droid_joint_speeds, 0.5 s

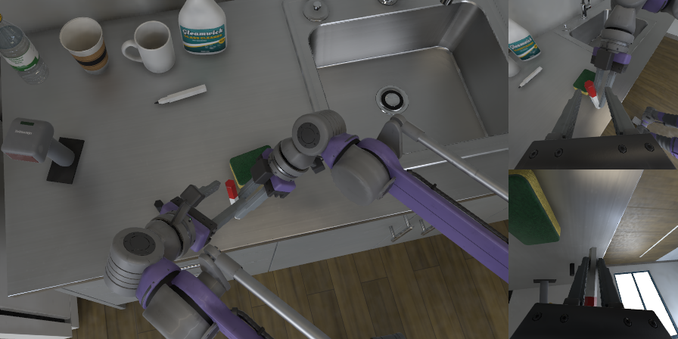R joints -31 31 94 35 75 -66, 441 273 77, -18 61 -77, -98 -6 19, 17. L joints 38 3 96 56 85 90, 439 296 168, 48 -60 -64, -75 -66 6, 45. Torso joints 268. Camera 191 316 945, 34 -9 -93, -21 -98 2

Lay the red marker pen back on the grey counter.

[-0.02, 0.04, 0.06, 0.09, -0.02, 1.09, 1.00, -0.10, 0.04, -0.27, -0.32, -0.25, -0.19, 0.44, 0.000]
